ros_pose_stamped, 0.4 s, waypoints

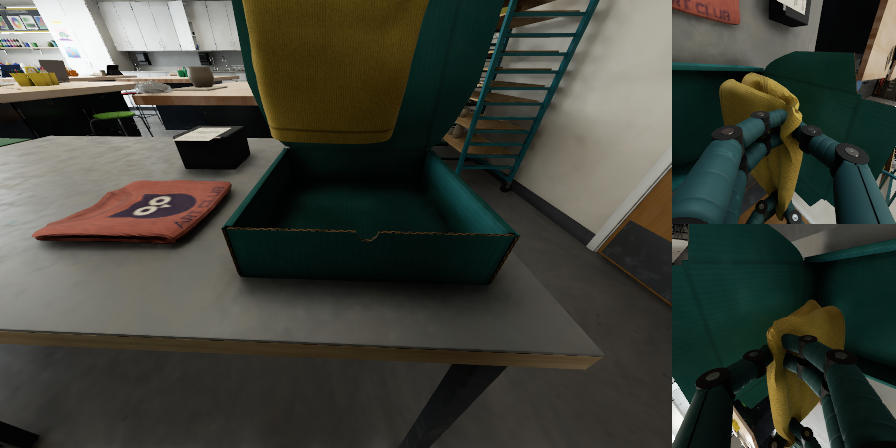R 480 -65 297, 70 3 -71, -71 6 -70, 2, tips 0 -16 146, 12 4 146, -12 3 147. L 481 68 300, 71 -4 -71, 71 2 71, 0, tips 0 13 146, 12 -4 147, -12 -3 147. Base. Head 0 35. Camera 192 0 197, 82 0 -57, 0 -100 0
right_pose: {position: {x: 0.4802, y: -0.0654, z: 0.2971}, orientation: {x: -0.640, y: 0.669, z: -0.250, w: 0.285}}
right_gripper: {position: 0.0023}
right_thumb: {thumb_x: 0.0000, thumb_y: -0.0155, thumb_z: 0.1458}
right_index: {index_x: 0.0115, index_y: 0.0044, index_z: 0.1463}
right_middle: {middle_x: -0.0115, middle_y: 0.0034, middle_z: 0.1469}
left_pose: {position: {x: 0.4811, y: 0.0679, z: 0.3000}, orientation: {x: 0.654, y: 0.653, z: 0.256, w: 0.285}}
left_gripper: {position: 0.0002}
left_thumb: {thumb_x: 0.0000, thumb_y: 0.0134, thumb_z: 0.1461}
left_index: {index_x: 0.0115, index_y: -0.0044, index_z: 0.1466}
left_middle: {middle_x: -0.0115, middle_y: -0.0033, middle_z: 0.1472}
base: {forward: 0.0000, left: 0.0000, turn_left: 0.000}
head: {pan: 0.001, tilt: 0.611}

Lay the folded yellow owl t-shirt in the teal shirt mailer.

right_pose: {position: {x: 0.5389, y: -0.1051, z: 0.2388}, orientation: {x: -0.628, y: 0.678, z: -0.250, w: 0.287}}
right_gripper: {position: 0.0000}
right_thumb: {thumb_x: 0.0000, thumb_y: 0.0148, thumb_z: 0.1292}
right_index: {index_x: 0.0115, index_y: -0.0174, index_z: 0.1343}
right_middle: {middle_x: -0.0115, middle_y: -0.0197, middle_z: 0.1337}
left_pose: {position: {x: 0.5434, y: 0.0282, z: 0.2414}, orientation: {x: 0.665, y: 0.640, z: 0.255, w: 0.287}}
left_gripper: {position: 0.0000}
left_thumb: {thumb_x: 0.0000, thumb_y: -0.0169, thumb_z: 0.1286}
left_index: {index_x: 0.0115, index_y: 0.0176, index_z: 0.1344}
left_middle: {middle_x: -0.0115, middle_y: 0.0206, middle_z: 0.1337}
base: {forward: -0.0001, left: 0.0000, turn_left: 0.000}
